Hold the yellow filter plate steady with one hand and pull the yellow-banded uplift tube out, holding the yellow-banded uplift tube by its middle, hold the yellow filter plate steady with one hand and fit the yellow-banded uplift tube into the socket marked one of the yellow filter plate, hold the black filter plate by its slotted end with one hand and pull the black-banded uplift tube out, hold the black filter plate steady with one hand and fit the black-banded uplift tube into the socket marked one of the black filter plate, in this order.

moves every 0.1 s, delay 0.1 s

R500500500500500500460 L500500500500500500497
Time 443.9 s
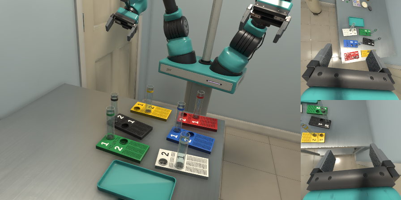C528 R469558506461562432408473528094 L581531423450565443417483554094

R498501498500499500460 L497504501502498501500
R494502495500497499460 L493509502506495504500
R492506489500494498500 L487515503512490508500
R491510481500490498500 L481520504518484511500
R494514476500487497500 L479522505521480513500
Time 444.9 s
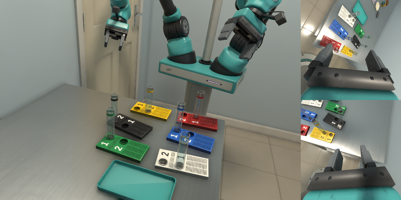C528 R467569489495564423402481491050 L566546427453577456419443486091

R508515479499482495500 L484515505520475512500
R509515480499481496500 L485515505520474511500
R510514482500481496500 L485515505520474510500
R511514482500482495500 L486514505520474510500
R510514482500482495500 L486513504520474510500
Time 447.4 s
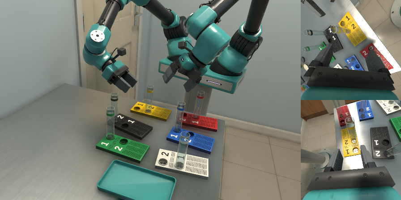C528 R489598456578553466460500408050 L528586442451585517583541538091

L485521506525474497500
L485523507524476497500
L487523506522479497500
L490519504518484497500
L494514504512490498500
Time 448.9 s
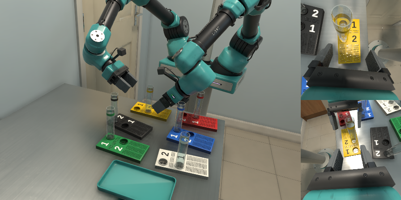C528 R489598456578553466460500408050 L519611446444576533550500586091

L495517503
L496511502500500500460
L498505500500500500460
L499502500500500500460
L500500500500500500460
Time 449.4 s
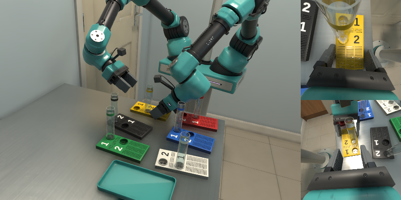C528 R489598456578553466460500408050 L517618447444576533550500586074

L500500500500500500490
L500500500500500500490
L500500500500500500490
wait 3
R506503498
R513507495
R524513491
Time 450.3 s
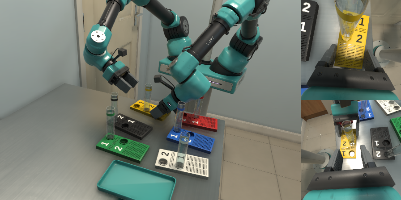C528 R491598456578553466460500408050 L517618447444576533550500586073

R531517488
R532519487
R527517489
R520513492
R511507496500501500460
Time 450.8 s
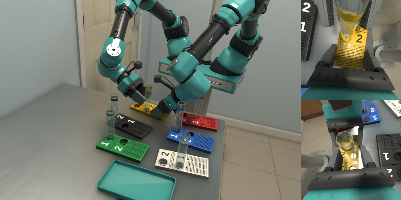C528 R506607449578553466460500408050 L517618447444576533550500586073

R506504498500501500460
R503502499500500500460
R501501499500500500464
R500500500
hold
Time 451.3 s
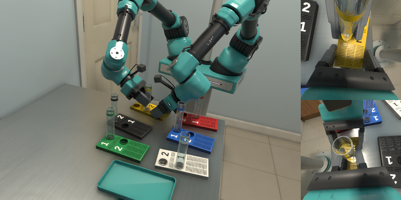C528 R508609448577553465459500409024 L517618447444576533550500586073

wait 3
L500505501
R500498500 L499509502
R500497500 L499510502
R500494500
R500492500
R500490500
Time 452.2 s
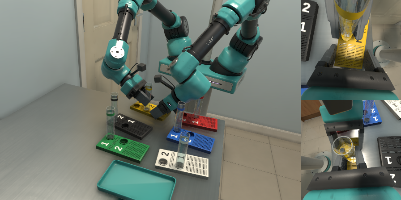C528 R508607448577553465459500409024 L517618448444576533551500586073

R500491500
R500492500
hold
R499499500
hold
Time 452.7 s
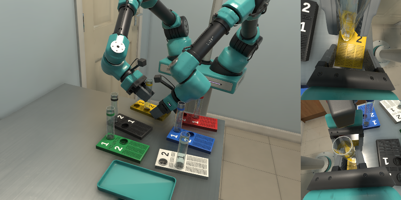C528 R508604448577553465459500409024 L517618448444576533550500586073

hold
R492500504 L499507502
R484500509 L500504501
R479502511
R480503511
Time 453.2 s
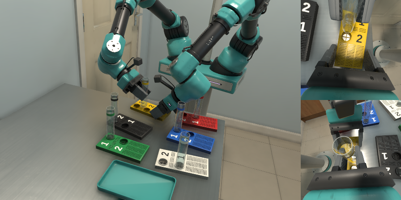C528 R504604451577553465459500409024 L517618448444576533550500586073

R484503508
R491503505
hold
hold
hold
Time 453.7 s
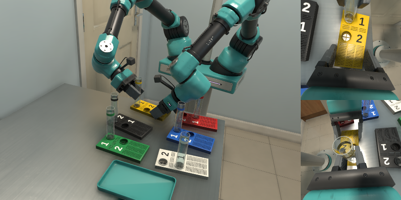C528 R498605454577553466459500409024 L517618448444576533550500586073

R499502500
R498503500
R499504500
R500504500
R500505500
R500508500
R501512500
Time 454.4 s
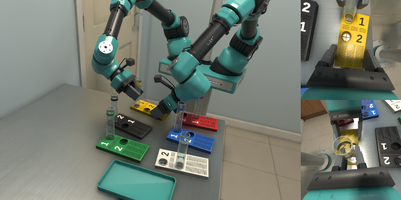C528 R498606454578553465459500409024 L517618448444576533550500586073

R501515500
R501516500
L500505501
R500505500 L500505501
R500499500
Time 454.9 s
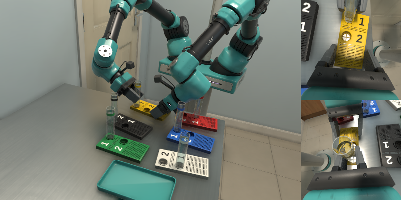C528 R498609455578553465459500409024 L517618448444576533550500586073

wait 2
L500503500
R500500500500499500516 L500501500500500500514
L500500500
R500501500500500500500
hold
R499500500500500500510 L500499500500500500503
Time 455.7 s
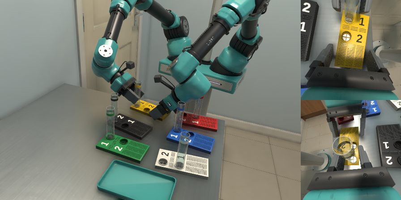C528 R498609455578553466460500408040 L517618448444576533550500586087

R497498501 L501496499499500500500
R494496502 L502491498
R488492504 L504483496498499501500
R482488504 L505474493497498502500
R475485503 L504466489496498503500
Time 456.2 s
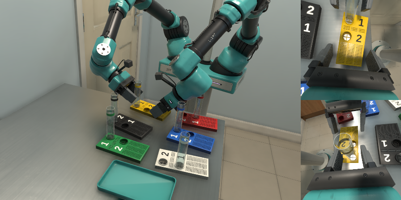C528 R495607456578553466460500408050 L518614446443576531550502587090

R471484499500501501500 L501462485495499504500
R469485493501501502500 L495462480497499505500
R469486486501501503500 L489465475500500505500
R469489479501501503500 L481474470504501505500
R473491474501501503500 L475486469506502504500
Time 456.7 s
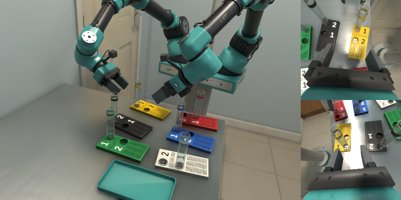C528 R479599454576556466459500409050 L516594437437573526547510588090

R476496469502501503500 L471500468508503503500
R479497466501501503500 L470510470508504503500
R483500467501501503500 L474518474506503502500
R488500472 L479519480504502502500
R493501479500501501500 L485517486503501501500
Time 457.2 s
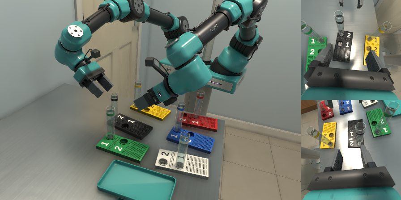C528 R466596438572561466457500410050 L502594422435566538552502586090

R496501486 L491511492
L496504497500500501500
L499502499
hold
hold
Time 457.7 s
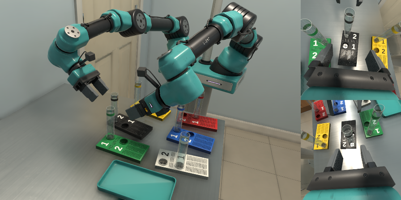C528 R463596432571562466456500410050 L497599418435564541553500585090

R504505498 L500506501
R510510496 L499513501
R518517493 L498523502
R524522491500501500500 L498530502
R525524490 L499532502500499500500
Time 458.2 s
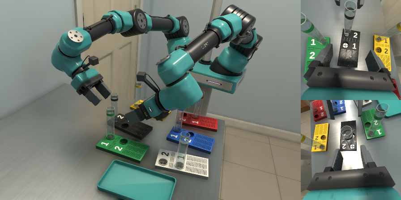C528 R468600430571561465456500410050 L497605418435564540553500585090

R521519491 L500527501
R516514493 L500520500
R510508495500500500460 L500512499500500500460
R504504498500500500460 L500506499500500500460
R502502499500500500460 L501503500500500500460
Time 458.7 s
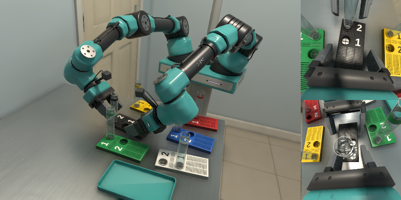C528 R478609426571561465456500410050 L496618419435564540552500585090

R500500500500500500460
R500500500
L500501500500500500460
L500501500500500500460
L500501500500500500490
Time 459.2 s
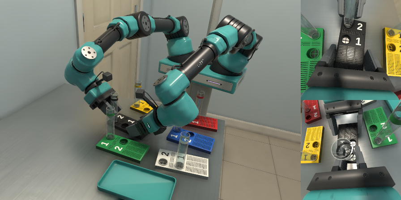C528 R478610425571561465456500410024 L497618419434564540552500585074

L500501500500500500490
L499501500500500500490
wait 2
R500499500 L499509502
R500498500 L499516504
R500497500 L499517504
R500494500
R500492500
R500490500
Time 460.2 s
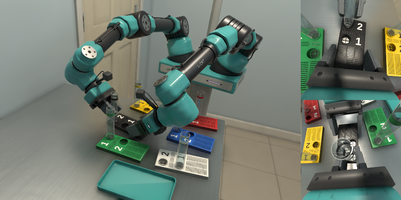C528 R478609425571561465456500410024 L497618418434564540552500585074

R500492500
R500493500
hold
hold
hold
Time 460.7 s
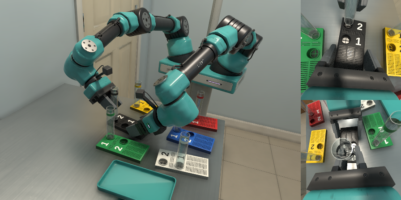C528 R478604426571561465456500410024 L497618418434564540552500585074

R500500499
R501500499
R508500495 L499511503
R515501490 L499506502
R521502487 L499505501
R520503487
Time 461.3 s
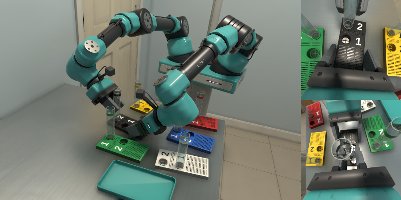C528 R482605423571561465456500410024 L497618418434564540552500585074

R515504490
R508504495
R503502498
hold
hold
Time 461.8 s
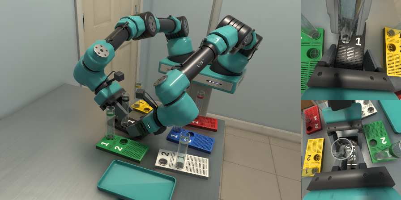C528 R488606419571561465456500410024 L497618418434564540552500585074

hold
R499502500
R499503500
R500504501
R500503501
R500505500
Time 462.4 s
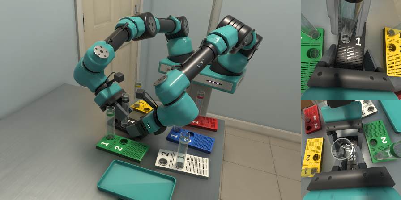C528 R488607419571561465456500410024 L497618418434564540552500585074

R500508500
R500510500
R500511500
R500511500
L499506502
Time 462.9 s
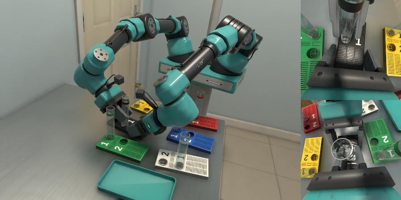C528 R488610419571561465456500410024 L497618418434564540552500585074

R500503500
R500500500
R500499500
hold
hold
L499503501
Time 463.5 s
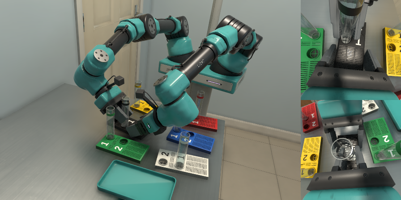C528 R488610419571561465456500410024 L497618418434564540552500585074

R499500500500500500516 L500501501500500499514
L500500500
R500501500
L499500500
R500500500501500500510 L499499500500500500503
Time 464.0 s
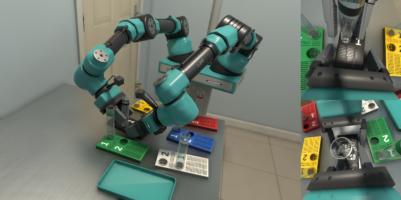C528 R488610419571561465456500410040 L497618418435564540552500585088

R497497501 L500495500
R494495503 L500488500
R487490506 L501474500
R480485509 L502461500
R473480511 L504448498
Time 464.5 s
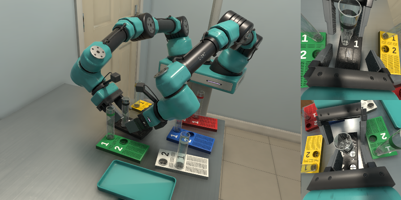C528 R484607421571561465456501410050 L497610419435564540552500585091

R470479512 L505444498
R468479512 L506445498
R472483510 L506454498
R480489507 L504468498
R488493504 L502480499
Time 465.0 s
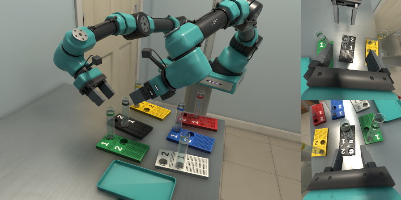C528 R469597427571562465456501410050 L500583417435564540552500585091

R495497502 L501491500
hold
hold
hold
hold
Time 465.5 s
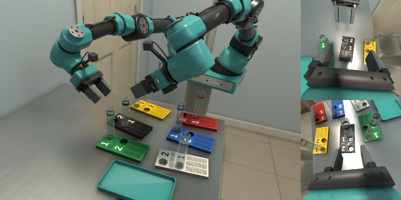C528 R467595428571562465456501410050 L500579417435564540552500585091

hold
hold
hold
hold
hold
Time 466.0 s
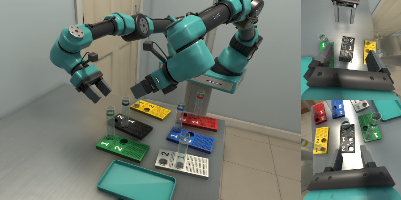C528 R467595428571561465456501410050 L500579417435564540552500585091

done
